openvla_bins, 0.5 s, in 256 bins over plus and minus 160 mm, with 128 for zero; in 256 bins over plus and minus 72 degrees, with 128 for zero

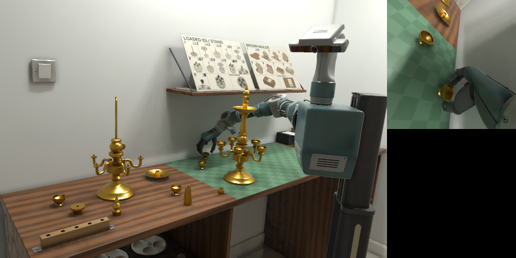R 73 126 1789, -17 89 43, -91 2 -41, 53, tips 15 13 125, 24 81 125, 6 82 126, -10 40 66, -21 39 59. Base. Camera 534, 5 -98 -21

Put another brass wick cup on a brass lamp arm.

128 134 129 128 128 128 125 128 128 128 128 126 128 128 126 128 128 128 129 128 128 128 128 128 128
